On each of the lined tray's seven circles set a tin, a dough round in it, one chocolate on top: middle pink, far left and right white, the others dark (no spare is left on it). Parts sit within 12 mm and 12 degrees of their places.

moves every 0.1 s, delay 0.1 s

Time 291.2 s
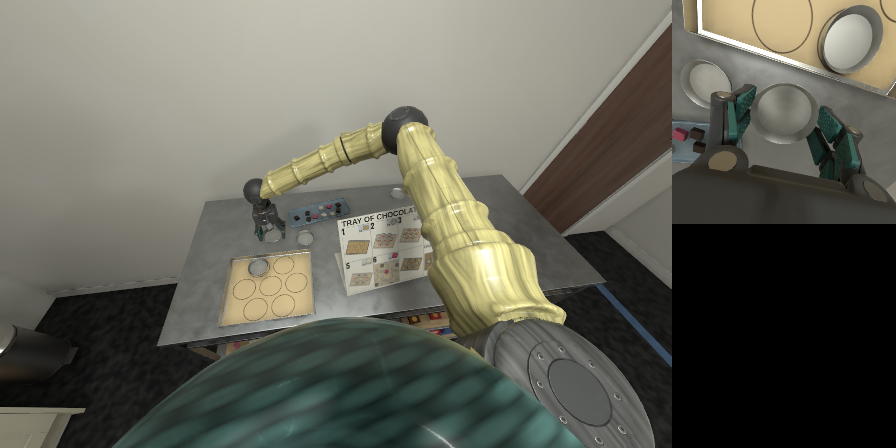C550 R439683386500600501401500487077e545571384 E480550

R526504448e518499500
R520507460e512501500
R513510472
R505504487
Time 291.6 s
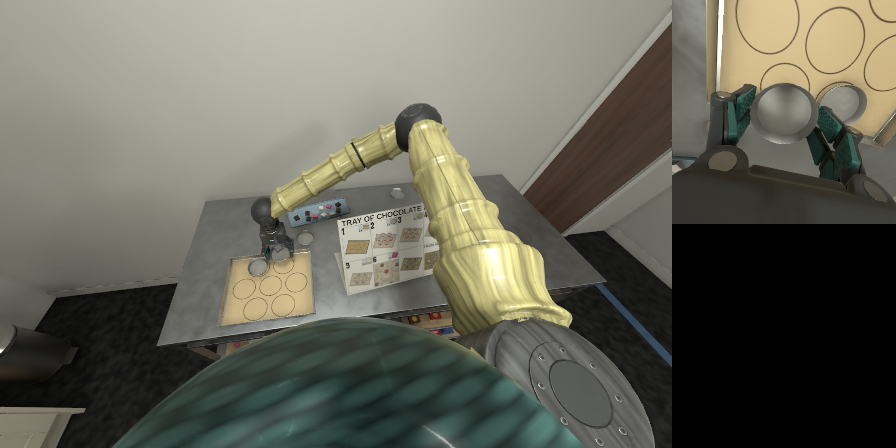C550 R449685367500600501401500486077e552570384 E480550

hold
R500500499
hold
R500502499
R500510499
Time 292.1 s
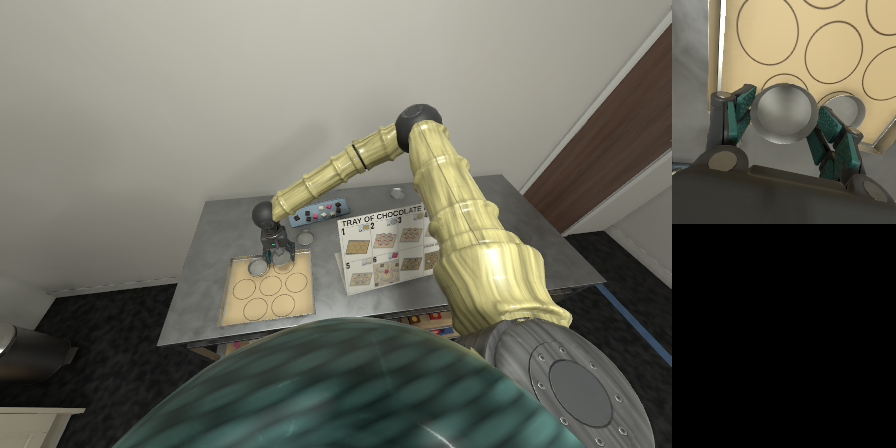C550 R449686365500600500401500487077e552570384 E480550

R500519499
R500525500
R500526500501499501500
R500520500
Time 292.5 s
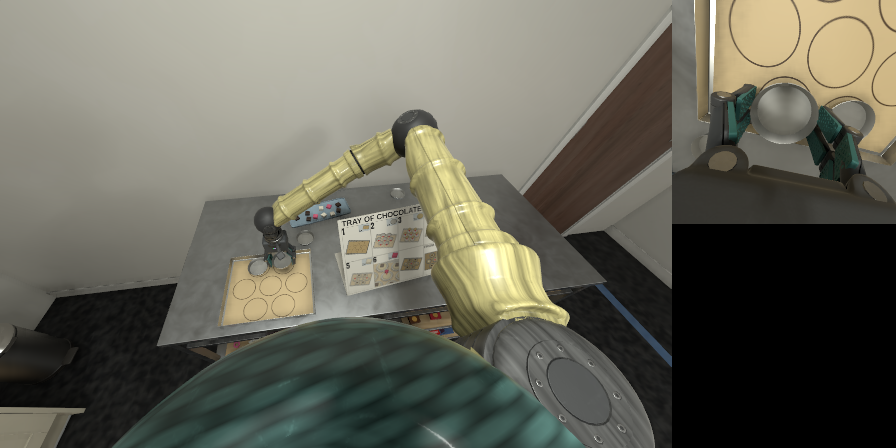C550 R450693364501600500401501486077e551574384 E480550

R501512499
R501505499
hold
hold
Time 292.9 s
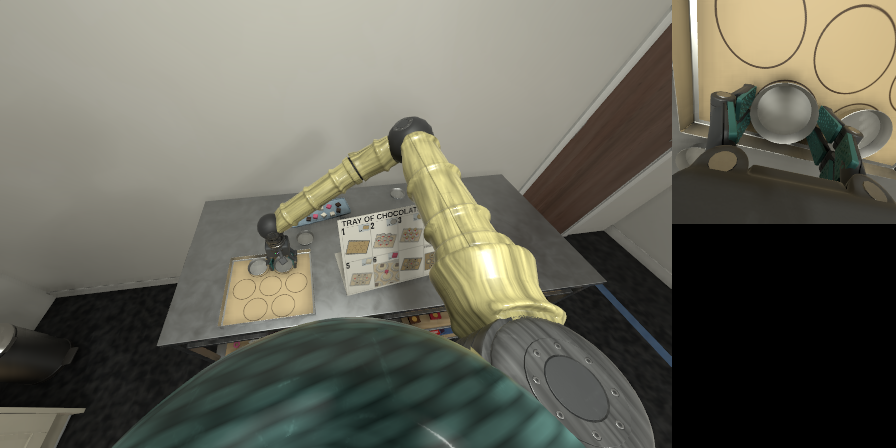C550 R450699364500600501401500486077e550577384 E480550

R500500500
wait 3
R500500500500500500510
R500500500500500500507
hold
hold
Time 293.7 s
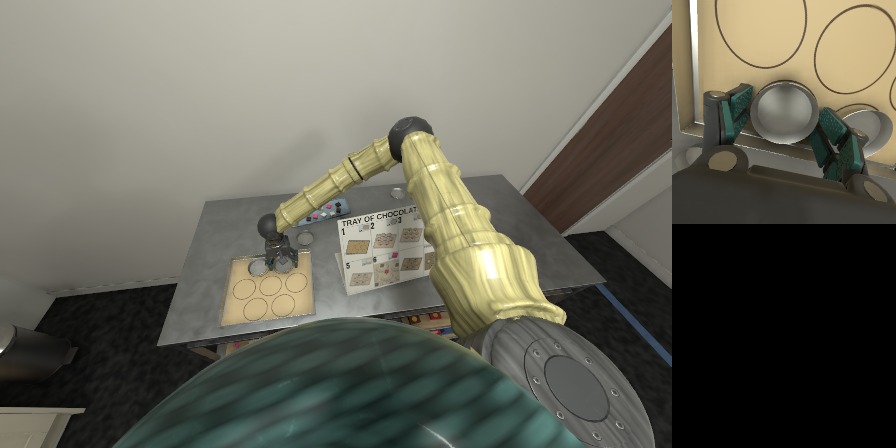C550 R450699364500600501401500486088e550577384 E480550

R500496500
R500487500
R503476506500501499500
R510468518
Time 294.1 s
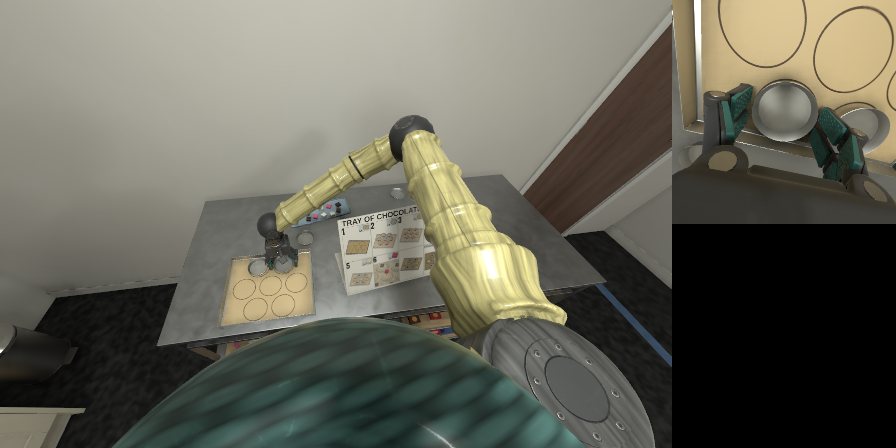C550 R450697364500600501401500486084e550576384 E480550

R518470532
R524481543499500500500e533489498
R528494550e533499498
R528502550e529503497
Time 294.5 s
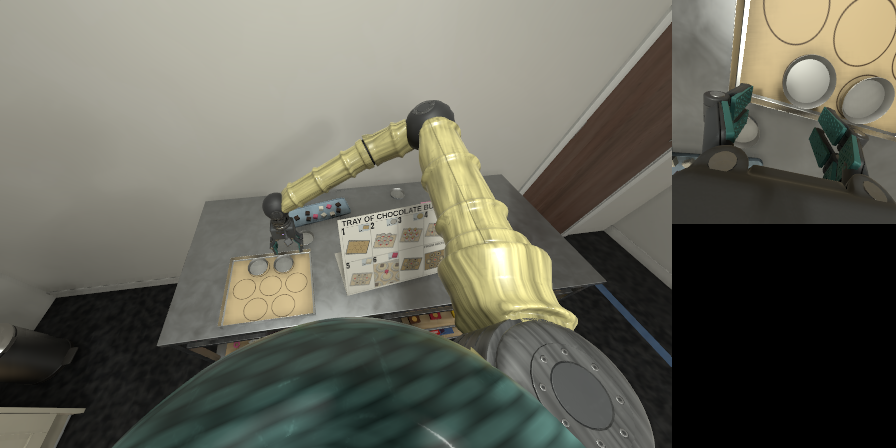C550 R457685377500600500401500486084e561568384 E480550

R525506544
R518511531
R510508520
R505506508
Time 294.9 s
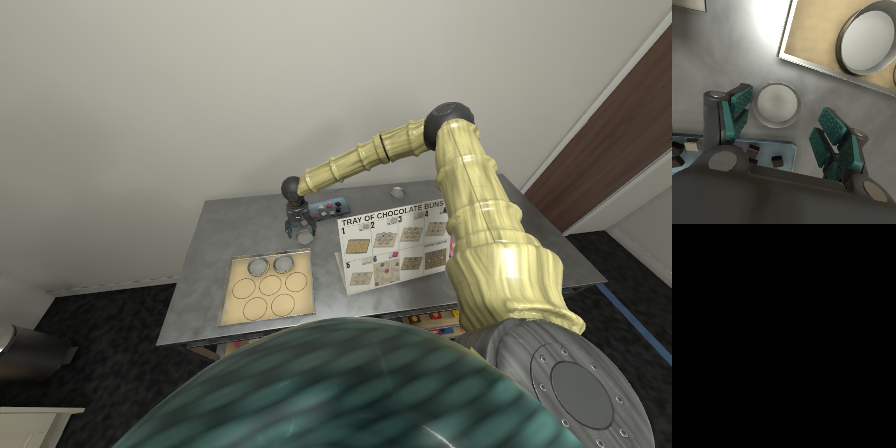C550 R467686396500600499401500486084e570569383 E480550

hold
hold
hold
hold
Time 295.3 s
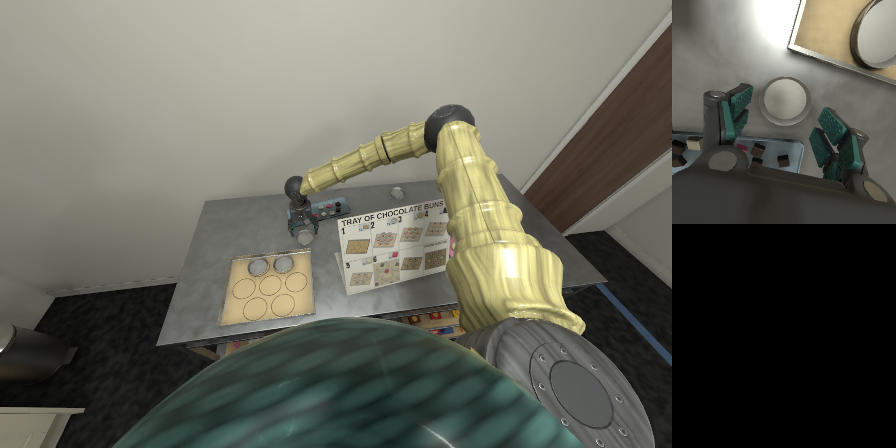C550 R469688398500600500401500486084e571570383 E480550

R499514499500500500510
R499526499
R499528499
R499521500
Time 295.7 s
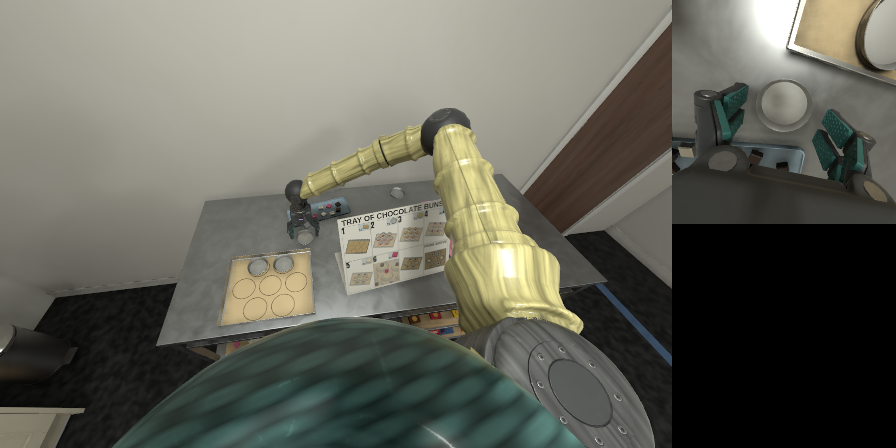C550 R468694398500600500401500486095e569573383 E480550

R499511499
hold
hold
hold
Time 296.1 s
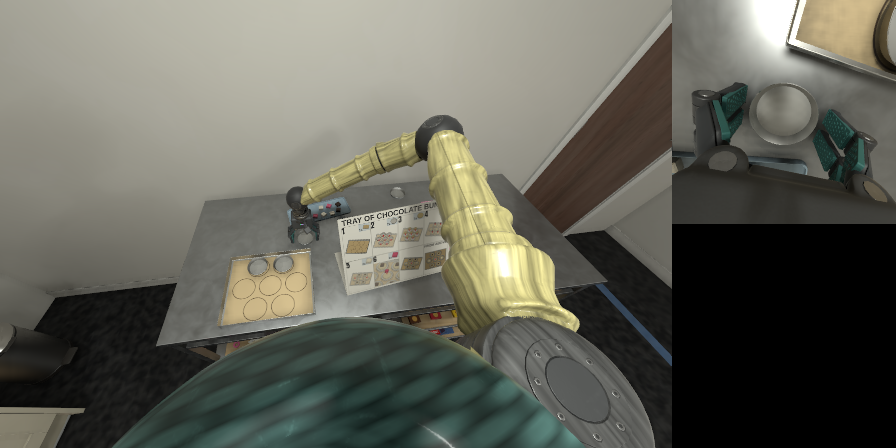C550 R468700398500600500401500486094e567576383 E480550

R500500500500500500479
hold
hold
hold
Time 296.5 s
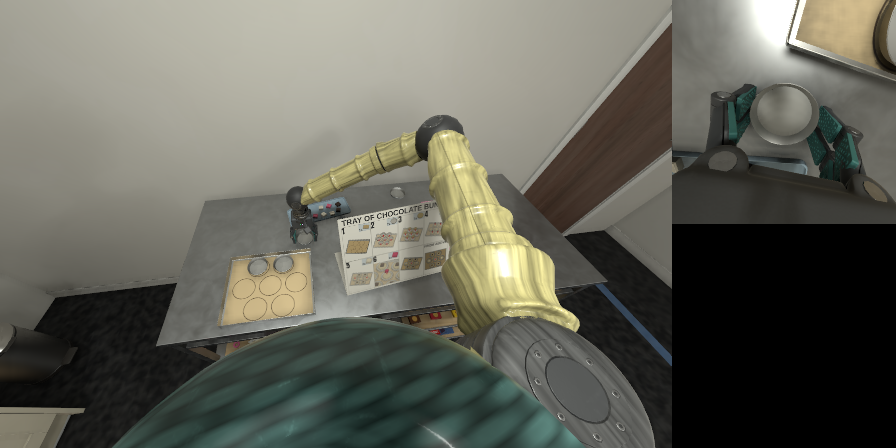C550 R468699398500600500401500487077e568576383 E480550

R500498500
R500488499
R498476497500500501500
R490465489
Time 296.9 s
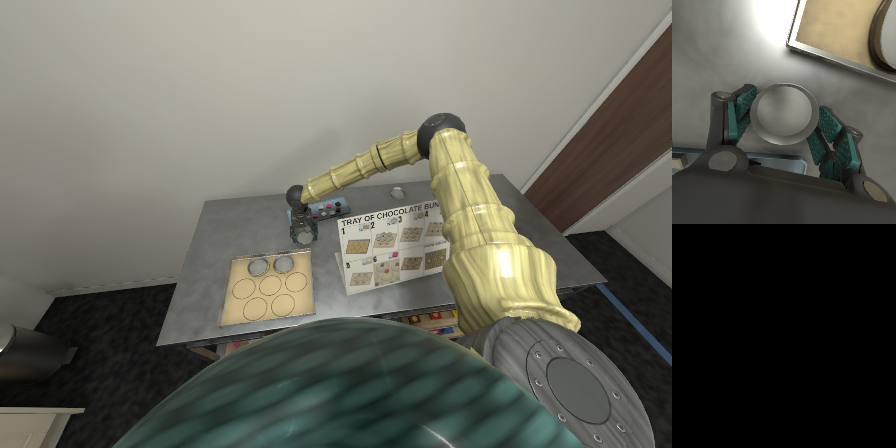C550 R468696397500600500401500487077e568575383 E480550

R481460479
R470470467
R462486458
R458496454e461501503
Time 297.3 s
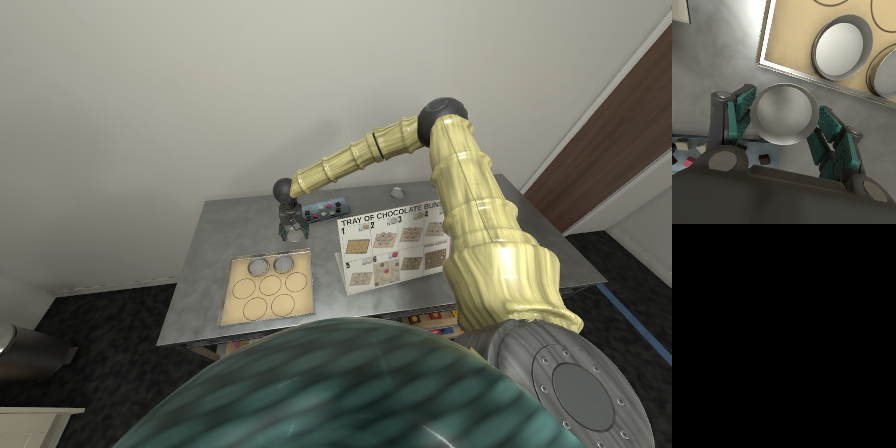C550 R459683387499600500401499487077e565566383 E480550

R457498454500500500500e459504501
R458500453
R459501452
R457498454
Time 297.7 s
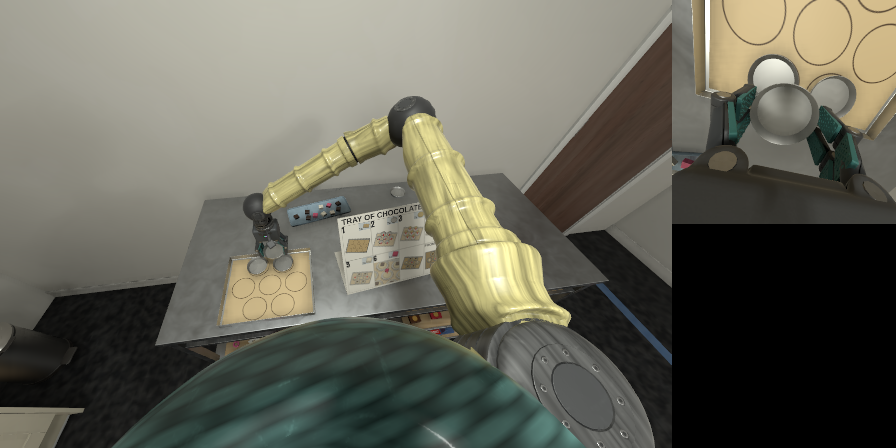C550 R441681366500600500401500487077e547566384 E480550

R458500453
R459502455e454509493
R462504457
R471507467
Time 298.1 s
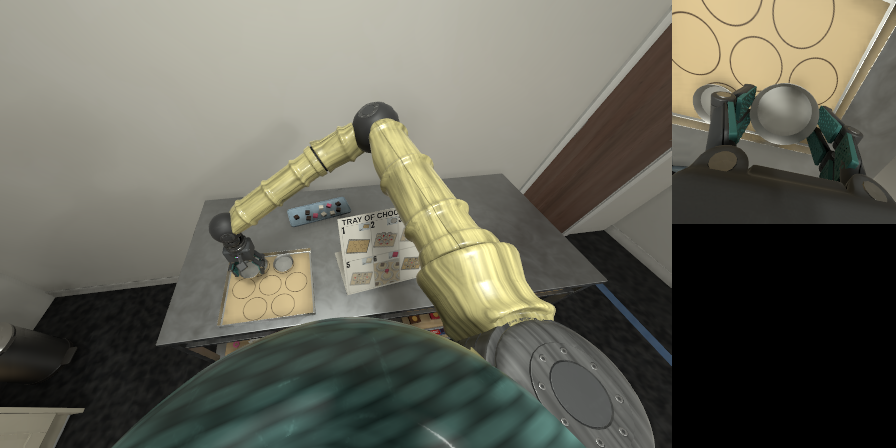C550 R423682347500600500401500487077e526568381 E480550

R480507478
R491505489
hold
R500500500
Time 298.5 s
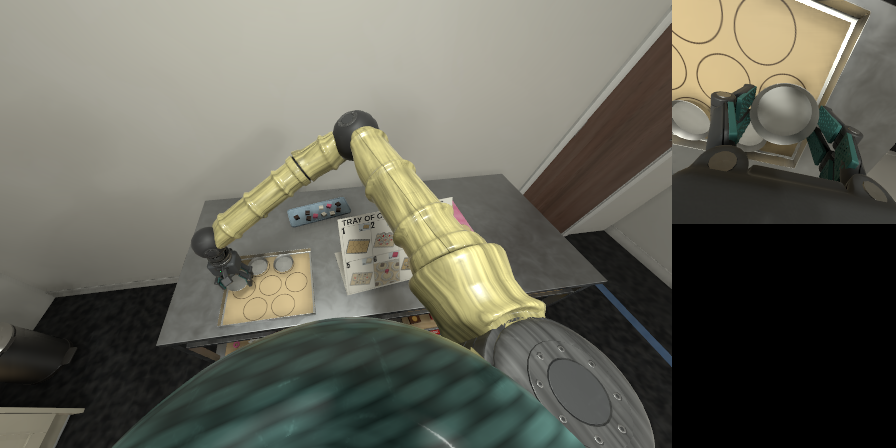C550 R415685339500600500401500487077e514571378 E480550

hold
hold
hold
R501509500
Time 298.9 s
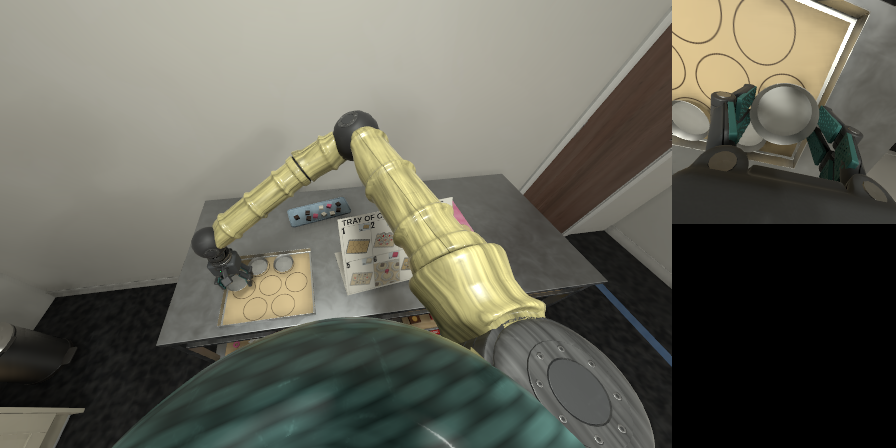C550 R415685339500600500401500487077e514571378 E480550

R501519500
R500526500
R500526501
R501520501
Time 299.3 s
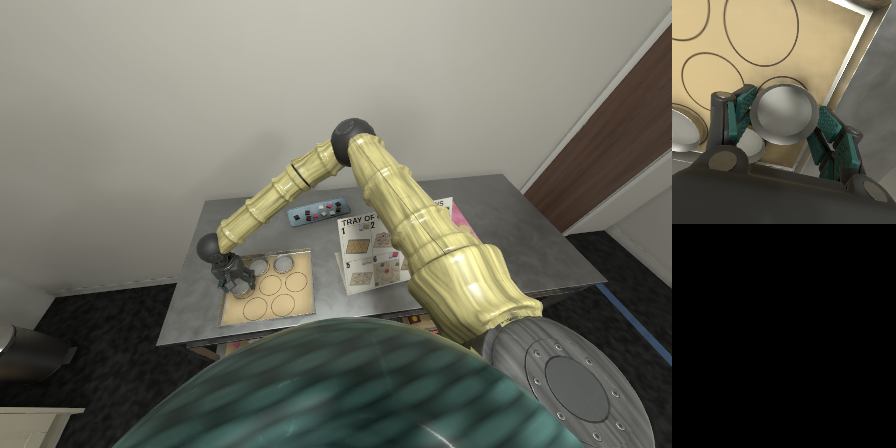C550 R415693339500600500401500487077e513576378 E480550

R500512500
R500505499
hold
R500500500
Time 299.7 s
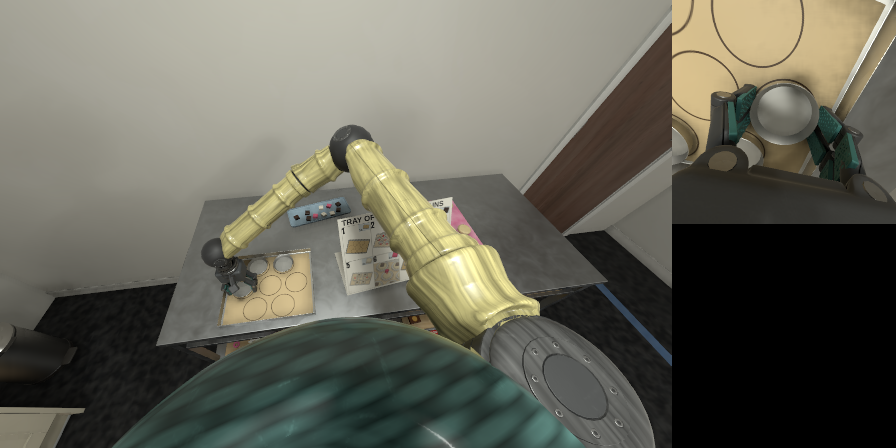C550 R416698339500600500401500487077e512580378 E480550

hold
R500500500500500499510
R500500500500500499507
hold
hold
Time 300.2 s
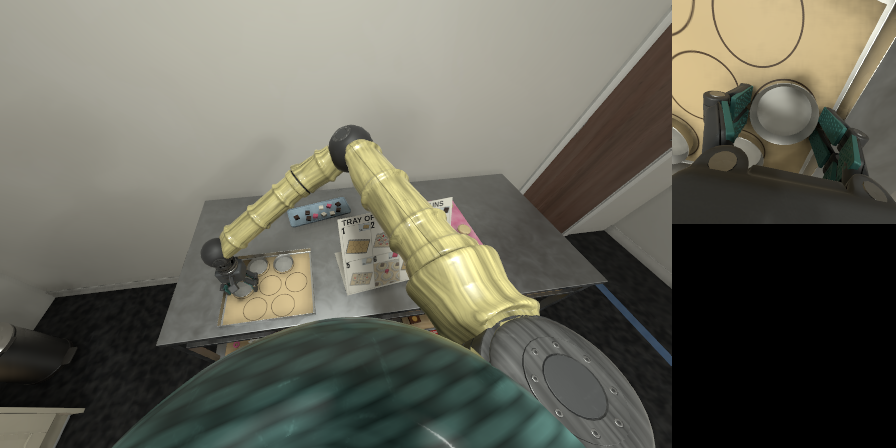C550 R416698339501600500401501487084e512579377 E480550

R500498500
R500488500
R502476502
R512464511
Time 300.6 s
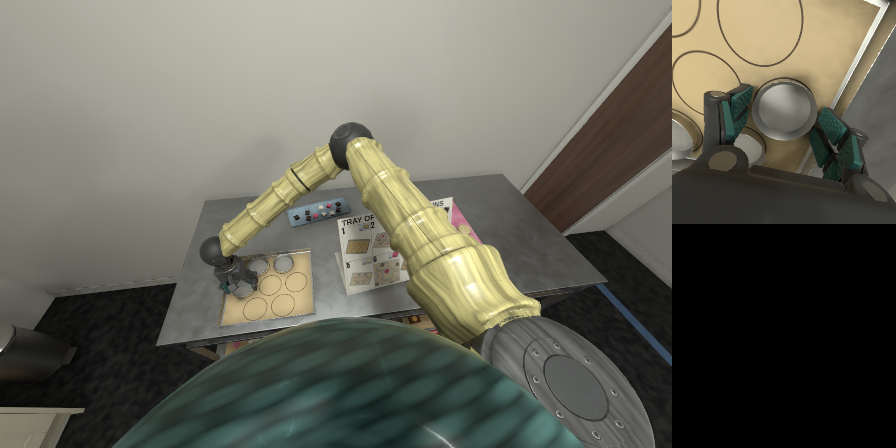C550 R416695339500600500401500487084e512578378 E480550

R523459522
R535466532
R542478539
R546489544e556489508
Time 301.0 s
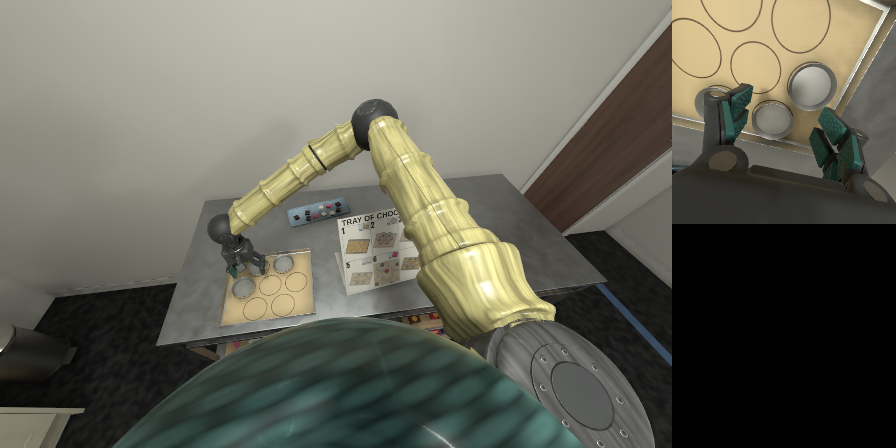C550 R427680350500600500401500487084e525566381 E480550

R547496544e556496506
R548499544e553496503
R547499544e551497501
R546499543
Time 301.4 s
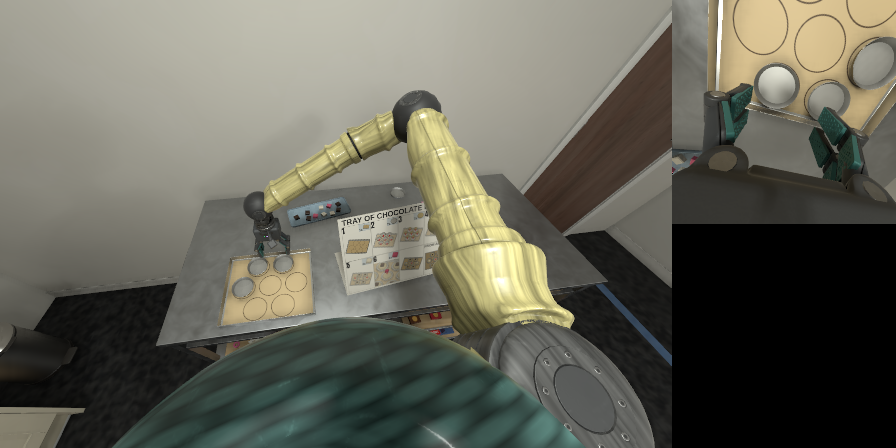C550 R447678369500600500401500487084e549562383 E480550

R547500543
R550501541
R552499539
R553499534e549499490
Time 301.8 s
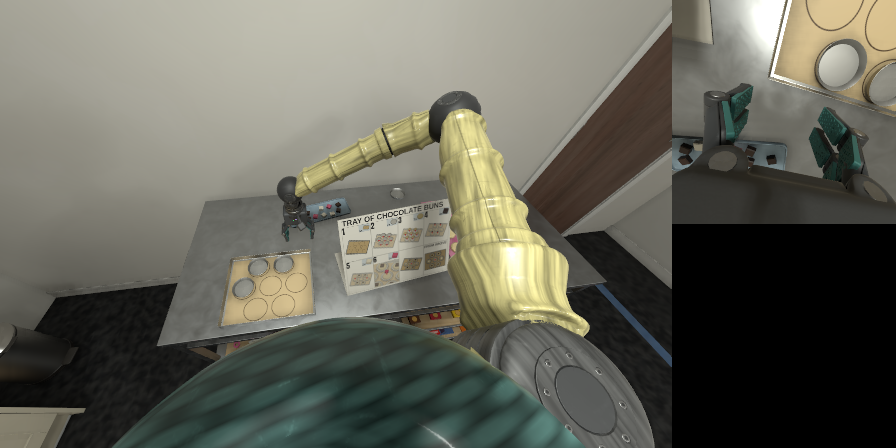C550 R469679387500600500401500487084e571562382 E480550

R555499531e549501488
R557499528e548499486
R559499526e548500484
R560500522
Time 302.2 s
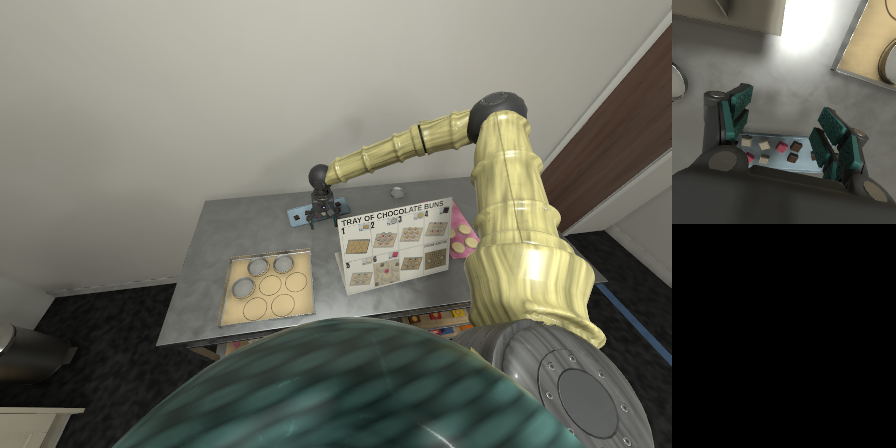C550 R493677401500600500401500487084e592561377 E480550

R560500519
R561502518
R561504518
R559509517e540508477
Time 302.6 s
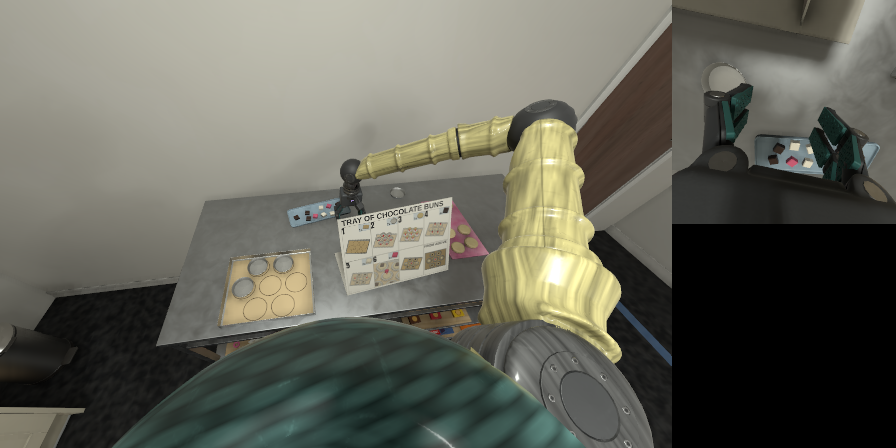C550 R520678409500600500401500487084e613562368 E480550

R553515515
R539520511
R521519506
R508512502501500499500
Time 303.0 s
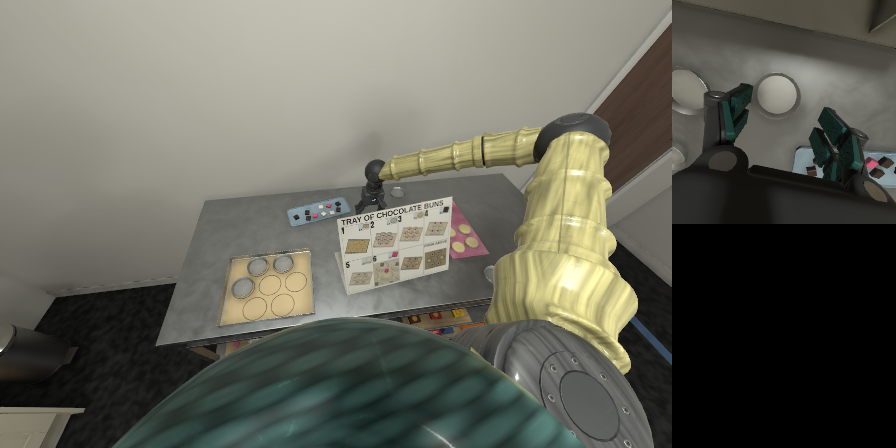C550 R540685415500600499401500487084e626565360 E480550

hold
hold
hold
hold
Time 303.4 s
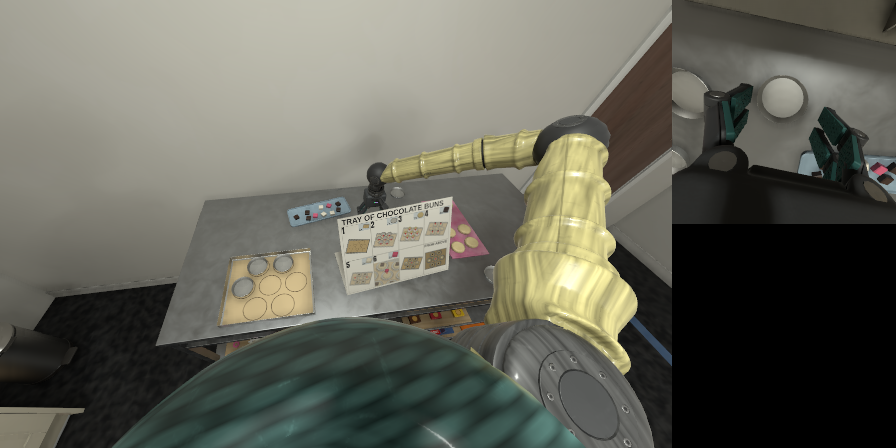C550 R541687416500600500401500487084e627566360 E480550

hold
R498499500
hold
hold
